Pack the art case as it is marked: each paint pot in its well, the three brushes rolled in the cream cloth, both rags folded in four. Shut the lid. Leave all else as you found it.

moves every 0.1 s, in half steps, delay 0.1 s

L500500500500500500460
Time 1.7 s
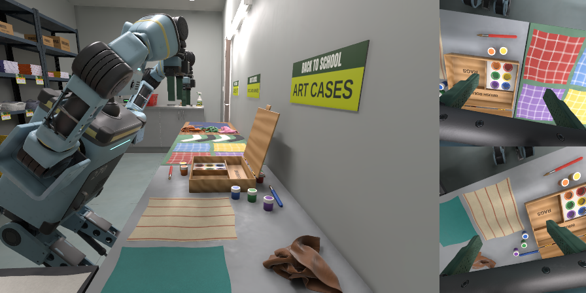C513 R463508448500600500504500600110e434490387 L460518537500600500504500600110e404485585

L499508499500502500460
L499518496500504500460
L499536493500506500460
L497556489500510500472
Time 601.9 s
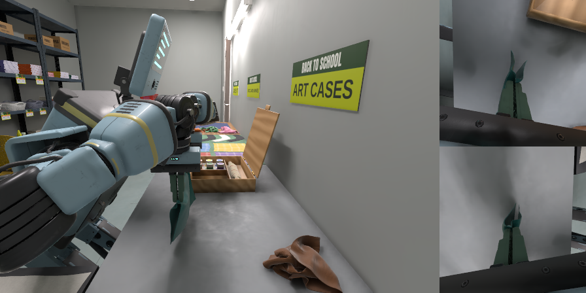C513 R474566379500600506400500494003e437538314 L473566429500600495600501507002e487524506

hold
hold
hold
hold
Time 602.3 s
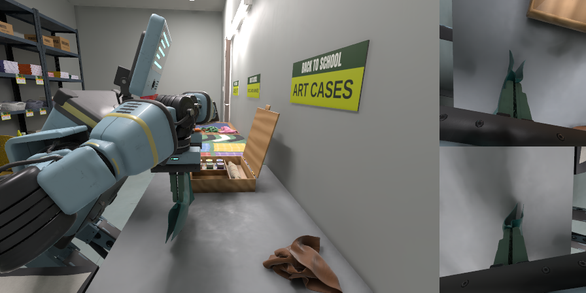C513 R474566379500600505400500494003e437538314 L473567429500600495600501507002e487524506

hold
hold
hold
hold
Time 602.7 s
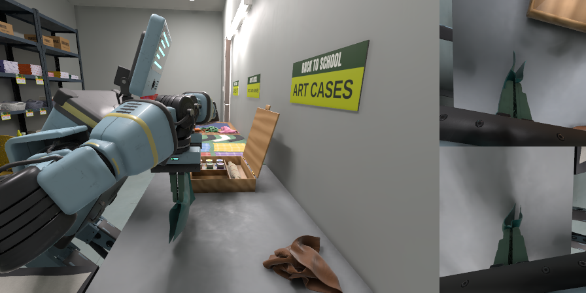C513 R474566379500600505400500494003e437538314 L473567429500600495600501507002e487525506

hold
hold
hold
hold
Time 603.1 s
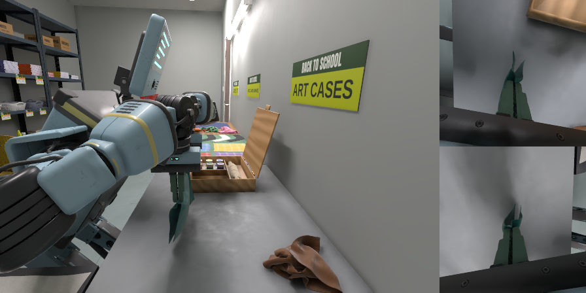C513 R474566379500600505400500494003e437538314 L473567429500600495600501507002e487525506

hold
hold
hold
hold
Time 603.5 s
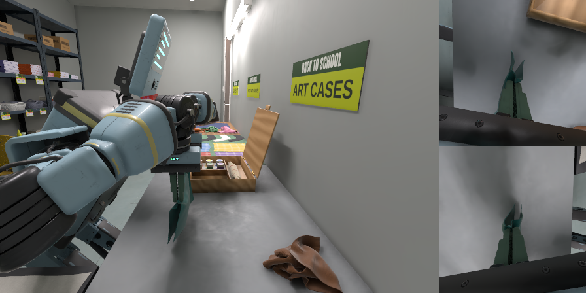C513 R474566379500600505400500494003e437538314 L473567429500600495600501507002e487525506

hold
hold
hold
hold
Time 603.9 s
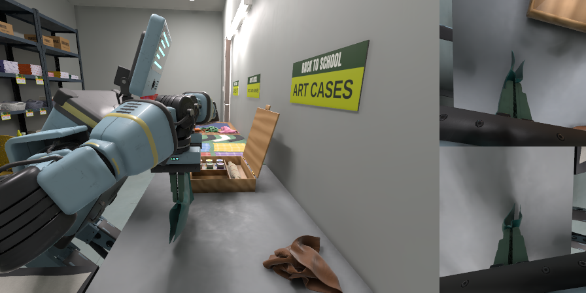C513 R474566379500600505400500494003e437538314 L473567429500600495600501507002e487525506

hold
hold
hold
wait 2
R503500500500498506500 L500500500500500503500
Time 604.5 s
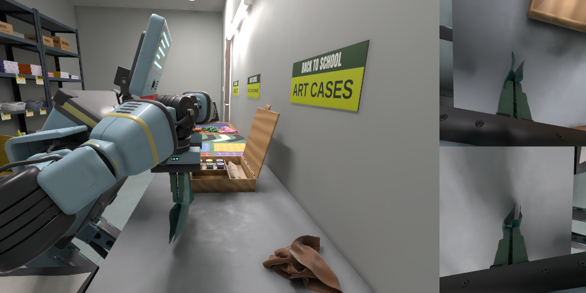C513 R474566379500600505400500494003e437538314 L473567429500600495600501507002e487525506

R504502501499498510500 L503500500500500508500
R506504500497500517500e520494511 L506502500497500517500e501506501
R507504501499500524500 L507504501497500523500e507526510
R511504503497500528500 L509504503497500528500
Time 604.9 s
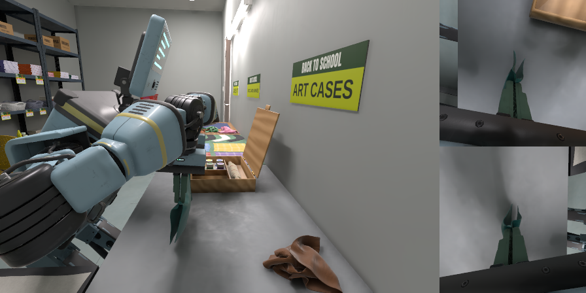C513 R475567379490599504401490493003e440538315 L473567429491599495599510507002e487526507

R514506503496500530500 L513506504499500530500
R517510503499500530500 L518510504497500528500
R521514504497500528500e530478524 L523512503497500528500e504520504
R527518504497500523500e529468525 L527516504499500524500e504528504
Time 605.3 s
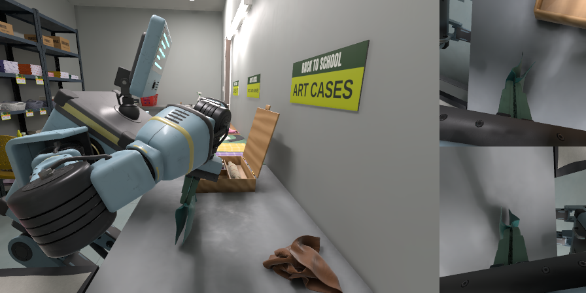C513 R479568380467594503406468493003e448538320 L477569430469595493595531506002e489534508

R531518505499500518500e529480525 L531518505499498518500
R534520505499500513500e529488525 L534520505499500513500
R534518505499500507500e524486524 L534518505500500508500
R525516503500500503500e514484517 L524516504
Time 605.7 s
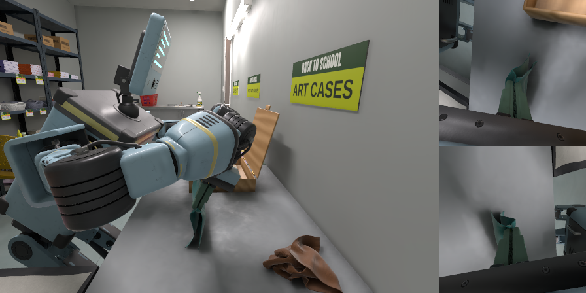C513 R486572381455589502411456494003e455533326 L484572431457590492590544506002e490539509

R516510501e507488510 L516508501
R507502501500500500500 L507502501500500500500
hold
hold
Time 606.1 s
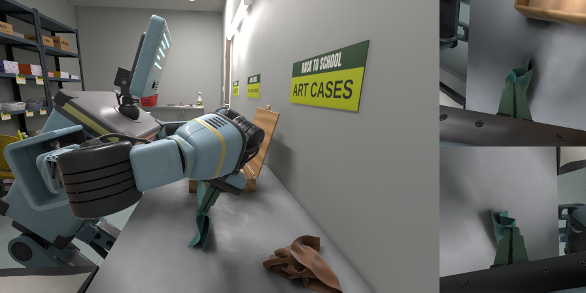C513 R489574382454589502411454494003e457531329 L487574432456589492589545506002e490541508

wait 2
R506504500 L506504500
R513508501 L513508501
R523514503e510492513 L521514504500502503500
R530520504e516488518 L528518505
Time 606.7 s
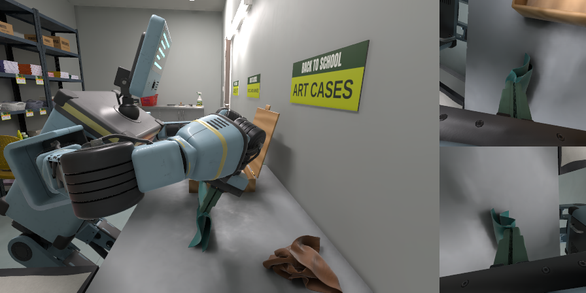C513 R490575382454589502411454494003e458531329 L488575432456589492589545507002e490542508

R533522504e516494518 L531522505
R533526504 L531526502
R530530504 L531532502
R530528504 L531528502
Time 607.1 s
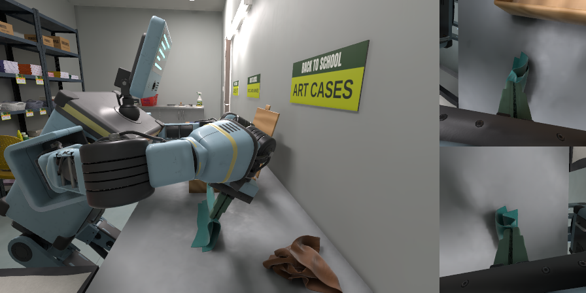C513 R497580383454589502411454494003e462531333 L495581433455589492589546506002e490545507

R528530503 L527530504
R528530503 L527528504
R525528503 L527526501
R524524501 L525526503
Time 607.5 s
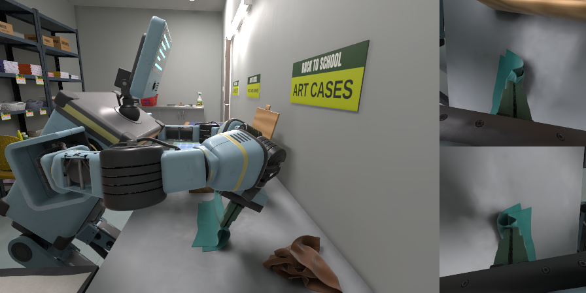C513 R503586384454589502411454494003e466534337 L501587434455589492589546506002e490548505

R524524501 L524524501
R524522501 L524522501e496502490
R523520500 L521520501e497500489
R521520501500500497500 L521518501
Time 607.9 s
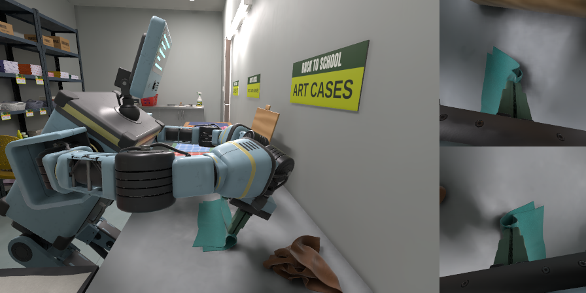C513 R509592384454589502411454494003e469536341 L507592434455589492589546506002e490550503

R516516501 L516516501
R510508501 L508510500
R504504501 L503504500
hold
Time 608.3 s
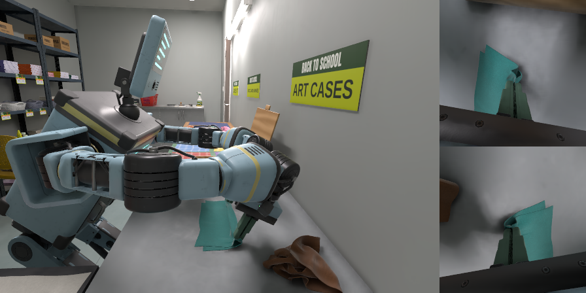C513 R512595384455589502411455494003e471538343 L510595434455589492589545506002e489551501

L501500501499500501500
hold
L500500500
hold
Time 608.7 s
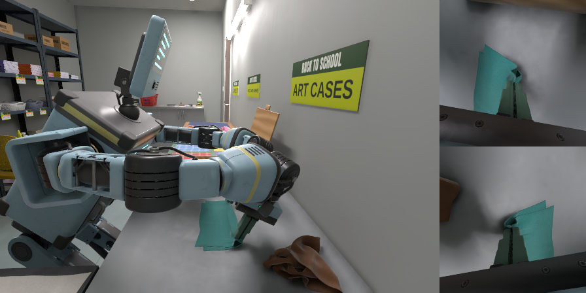C513 R512595384455589502411455494003e471538343 L510596434455589492589546505002e489551501

R503494500500500497500 L503494500500500497500
R507488499500500494500 L507488501501500493500
R514476500501500487500 L514476503503500486500
R520464503501500482500 L521466501503500480500
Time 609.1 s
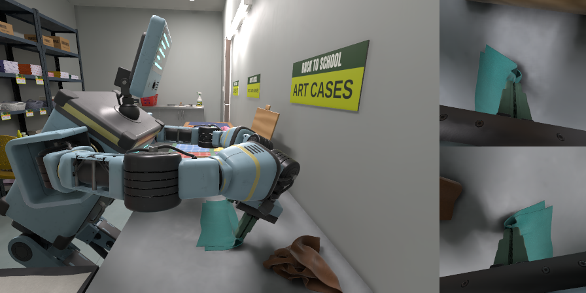C513 R513594384457590502410457494003e471537343 L511594434457590492590544506002e489550501

R525458503501500476500e489470492 L524458501504500476500
R528456503501500473500e486470489 L527456504504500473500
R528454503501500473500e486474489 L527456504503500472500
R528456503503500472500e484474487 L530456504503500472500
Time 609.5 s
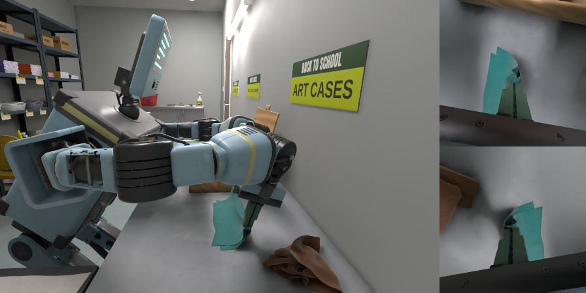C513 R518585385473596503404473493003e468532341 L516586435473596495596527506002e489542502

R530456504503500472500 L530456504501500470500
R528456503503500472500 L528456503501500470500
R528456503501500470500 L528458503502500469500
R528458503501500470500 L527460504502500469500
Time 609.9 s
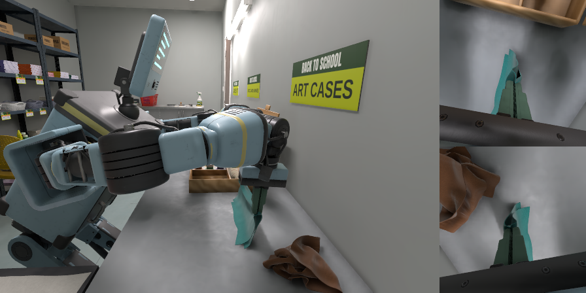C513 R525576386494600505400494493003e465527338 L523576436495600496600505507002e489534505

R525462503503500472500 L524462504503500472500e493466513
R523466503503500472500 L524466504501500473500e494466509
R518472501503500477500 L518474501501500479500
R513480501501500484500 L513482501501500484500
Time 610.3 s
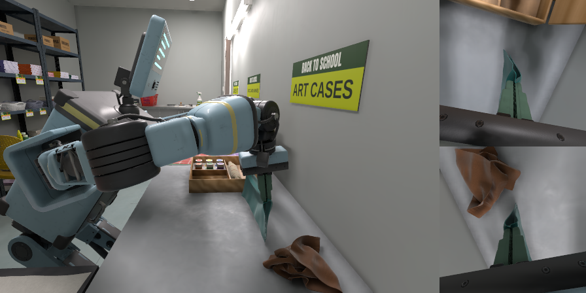C513 R530567386516598507402517493003e461524335 L528567437517598498598483507002e487527507

R507492501 L507490501
L503496500500500497500
R500500500 L500500500
hold
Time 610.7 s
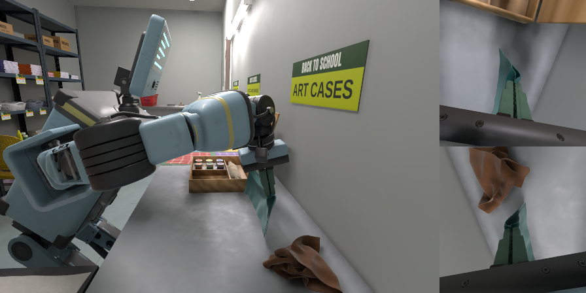C513 R532564386523597507403524493003e460524334 L530565437525597498597476506002e487525507

hold
hold
hold
hold
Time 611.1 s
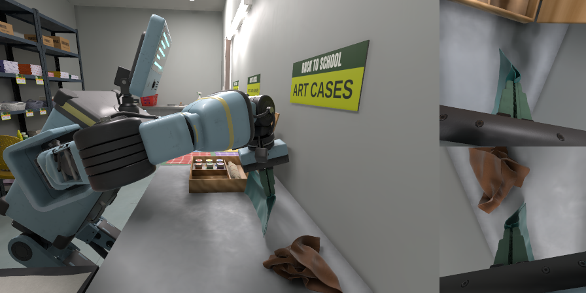C513 R532564386523597507403523493003e460524334 L530565437525597498597475506002e487525508

hold
hold
hold
hold
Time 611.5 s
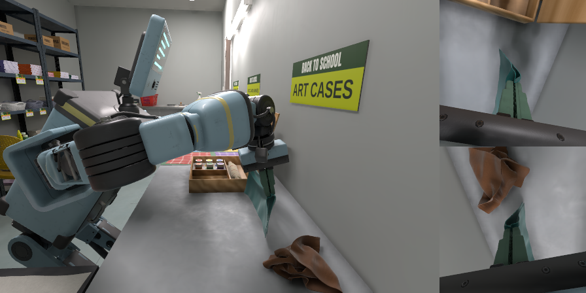C513 R532565386523597507403523493003e460524334 L530565437525597498597476507002e487525508

hold
hold
hold
hold
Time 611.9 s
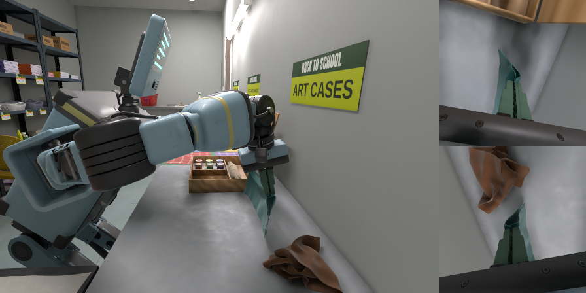C513 R532565386523597507403523493003e460524334 L530565437525597498597476507002e487525508

R490498499499502501500 L490498499500500503500
R475498497499502504500 L476498499500500506500
R456496496499500510500 L456496499500500511500
R438494495500500514500e477494480 L439496496499500516500
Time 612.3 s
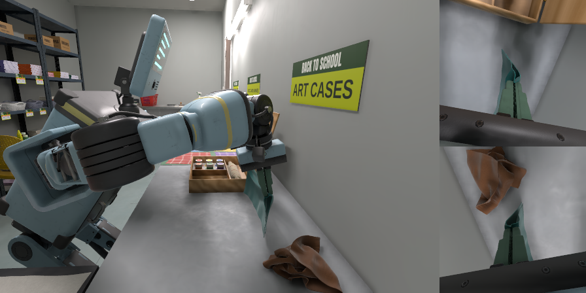C513 R528564386521598506402521494003e459523333 L526565436522598498597479507002e487525508

R421496495500500514500e469490475 L424496495499500516500
R409498493499500513500 L411498494500500514500
R404500493500500511500 L404498493500500511500e499492507
R401500493500500511500 L401500493502500510500e497490506
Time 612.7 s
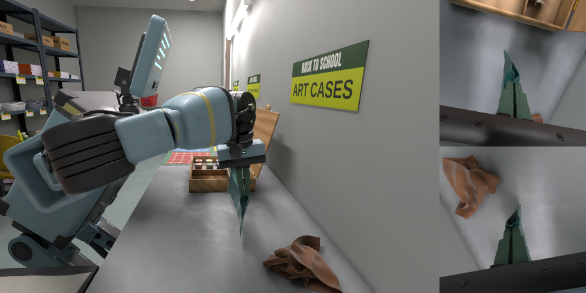C513 R513563385512599506401512494003e453522328 L511564435512599497599488507002e487525510

R395500493499500510500 L398500493502500510500e497492503
R397500494499500510500 L398502493500500511500
R400502494500500511500e460522469 L401500493499500510500
R407502493500500508500 L407502493500500508500
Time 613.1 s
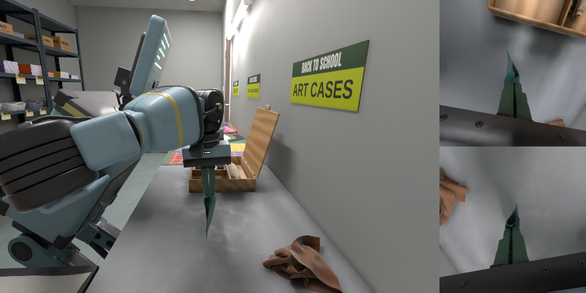C513 R491563383505600505400506494003e442524320 L489564433505600497600495507002e487523510

R418504495500500506500 L419504494500500506500
R432506495500500506500 L433506497500500506500
R455510498500500506500 L458510498
R479514499500500506500 L479514499500500506500
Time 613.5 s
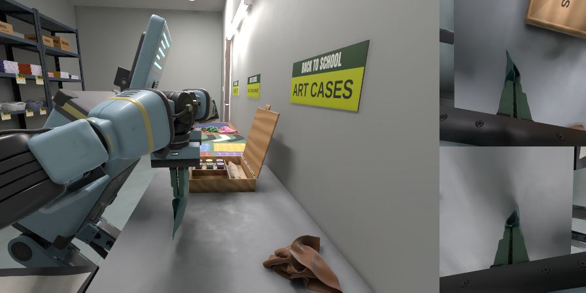C513 R473564382501600505400501494003e434528314 L471564432500600497600500507002e486523508

R500516500500500508500 L500516500499500507500
R517518500499500510500 L517518500500500508500
R528518503499500507500 L528518503500500508500
R534516502499500507500 L534516502499500507500e504514510
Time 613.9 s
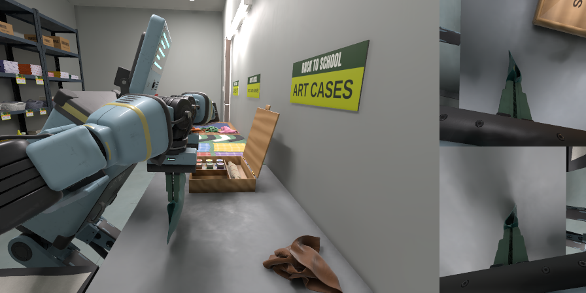C513 R471568382495600505400496494003e435529314 L469568432495600496600505507002e487526508

R535514501499500507500 L534514502499500507500
R537514502500500506500 L535514501500500506500
R540516502500500506500 L540516502500500506500
R541516501500500506500e526494517 L541516504500500506500
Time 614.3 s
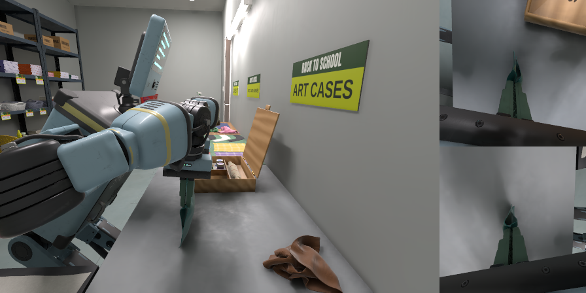C513 R479571382490599504401490494003e441530317 L477571432490599496599510507002e488530510

R540518502500500506500e526496517 L540516502499500507500
R537514502499500504500 L537514502
R530512501499500504500 L528512503500500503500
R518508501 L518508501500500503500
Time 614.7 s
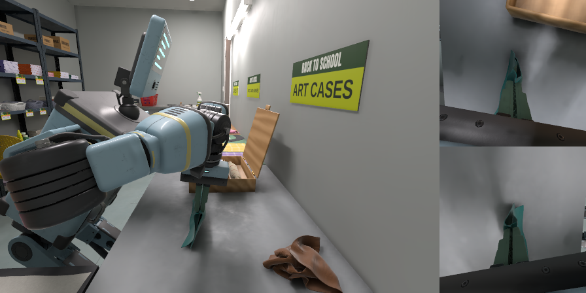C513 R489575383485599504401485494003e448530322 L487575433485599496599515507002e489534511

R508504500 L508504500
hold
hold
R506504500 L506504500
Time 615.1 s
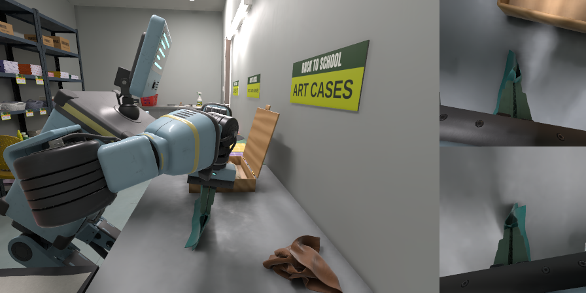C513 R490576383484599504401485494003e449530322 L488576433484599495599516507002e489535511

R511508500500500503500 L511508500500500503500
R520514500500500506500 L521514501500500506500
R527518501500500506500 L528520503500500506500
R533522501500498506500 L533522501499500507500
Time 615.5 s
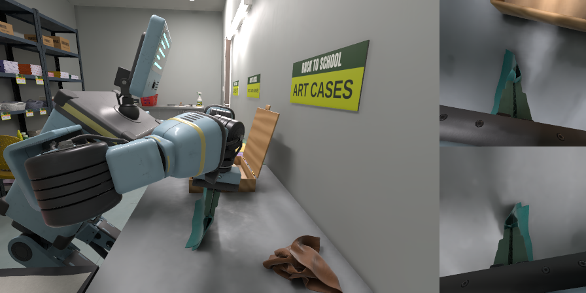C513 R494578383482598504402482494003e451531324 L492578433482598495598518507002e490536511

R535524501499498507500 L533524501499500507500e501512496
R534524502499500507500 L534524502500500508500
R533526501499500510500 L534524502500500508500
R531526500500500511500 L531526502500500511500
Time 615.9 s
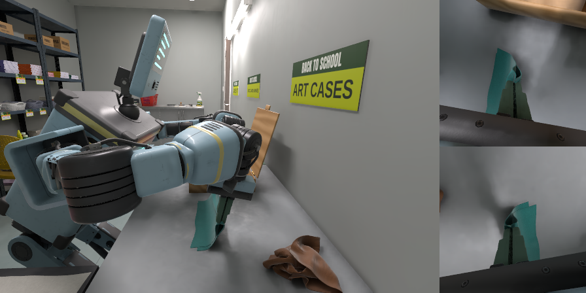C513 R501583384476597504403477493003e457533328 L499584434476597495597524506002e490540510

R530526501500500511500 L530526501499500513500
R531526502497500511500e530506532 L530526501499500513500
R531524502497500511500e532504534 L530524501500500511500
R528522503499500513500 L528522503500500511500
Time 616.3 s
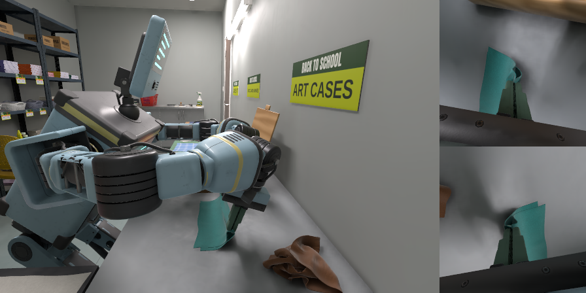C513 R508589384467594503406467494003e464535334 L506589434467594494594533506002e490545506

R525520500499500513500 L527520501499500513500
R525518500500500511500 L525516500499500513500
R524516501499500510500 L524514501500500511500
R518514501499500507500 L518512501500500508500
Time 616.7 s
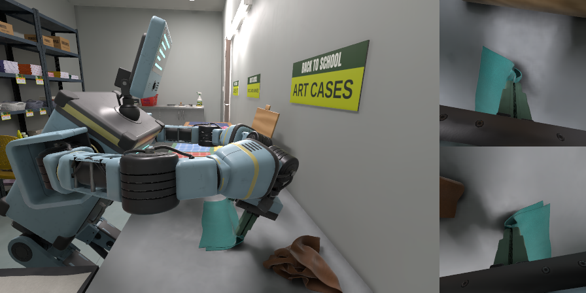C513 R514593384458591503409458494003e470538342 L512594434458591494590542506002e489548500

R511508503500500506500 L511508500500500506500
L504504501
R500500500
L500500500
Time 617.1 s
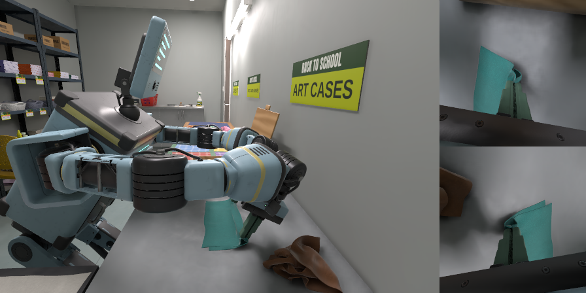C513 R516595385455589503411455494003e473540346 L514595435455589494589546506002e488550496

hold
R501500499500500500515 L500500500500500500516
hold
hold
hold
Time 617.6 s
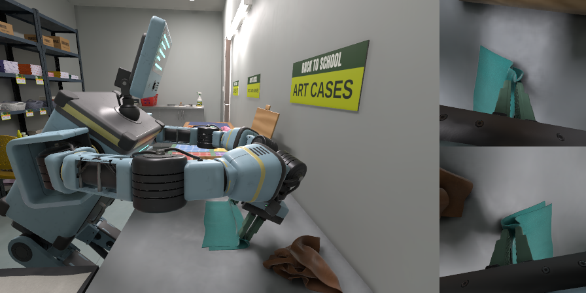C513 R516595384455589503411455494018e473540346 L514595435455589494589545506016e489550496

hold
hold
R501498501 L503496500
R506492503499500499500 L507492499499500499500
R511486503500500497500 L511486500499500496500
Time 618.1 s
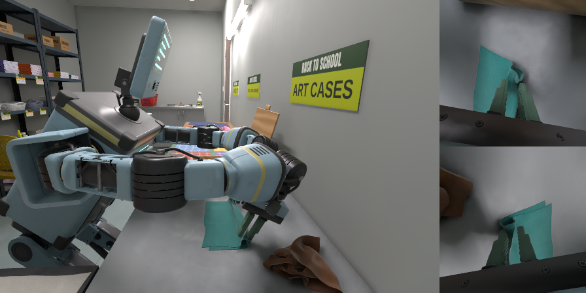C513 R516594385455589502411455494018e473540346 L514595435455589494589545506018e488550496

R514484500500500494500 L514482500500500494500
R508488500 L508488500
L503496500
Le499512496
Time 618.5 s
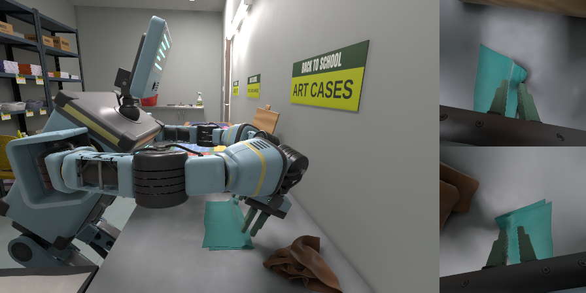C513 R518591385457590502410458494018e474538347 L517592435457590494590543506018e488547495

R504496499500500500511 L503496500500498497518
R510486496500500497500 L507488499500494494500
R513478493500500492500 L510482496501490490500
R511474486501500487500 L504480493501484487500
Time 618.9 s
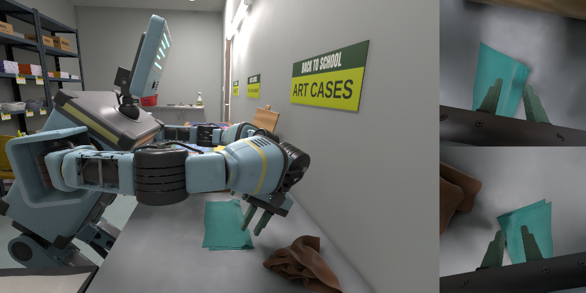C513 R520589384459591502409459494029e474537348 L518590435460591492591540509036e488548495

R507472479500500486500 L498482490503476486500
R504472476501500484500 L496482487503472483500
R504472476501500484500 L494482486504472482500
R504472473501500484500 L493484487504470482500
